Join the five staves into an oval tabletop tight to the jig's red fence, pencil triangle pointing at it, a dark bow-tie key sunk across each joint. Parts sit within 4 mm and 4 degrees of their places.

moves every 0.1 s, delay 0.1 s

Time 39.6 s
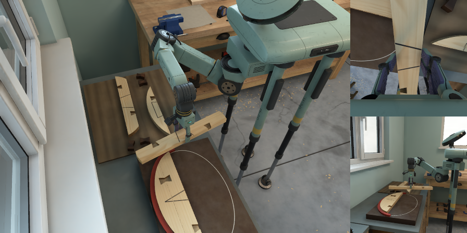C550 R509744430500600501442499582057e486689520

R511500455499471500500
R511499455499470500500
R511499454499470500500
R511500454499470500500
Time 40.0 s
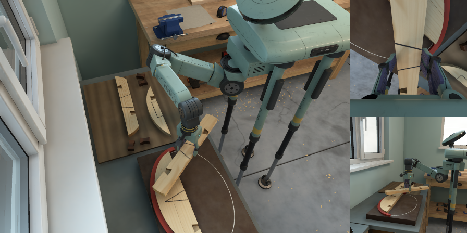C550 R514744410500600501412500548057e481692497

R510499455499471501500
R510499455499471500500
R510499455498471500500
R510500455498470500500
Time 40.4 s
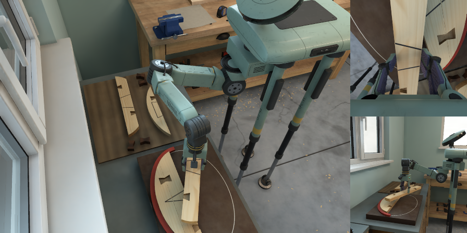C550 R519744390501600501400501504057e483696475

R508504461499474500500
R507509468499479500500
R503516481499488500500
R500521492
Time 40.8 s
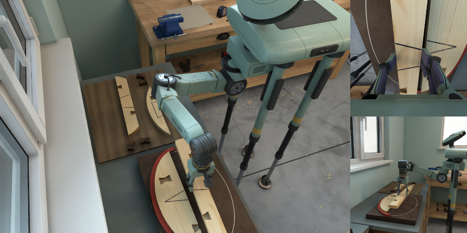C550 R523747375500600501405501468057e488700458

R499521498499499500500
R499516500
R500508500
hold
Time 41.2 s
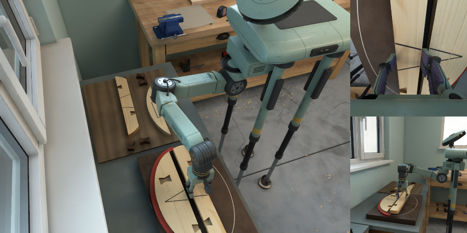C550 R523755374500600500406500466057e488704456

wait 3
R499502500
R499505500
R500507500
R500506500500500500510
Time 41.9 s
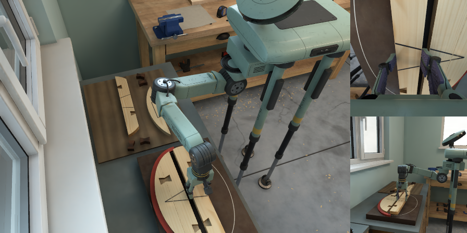C550 R523757374500600500406500466057e487705456

R500503500500500500507
R500501500
hold
R500500500500500501500
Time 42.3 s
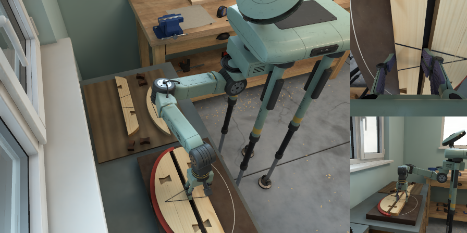C550 R523758374500600500406500466064e487706456

R501497500498500505500
R502495501497500509500
R500495500497500509500
R497497499498500506500
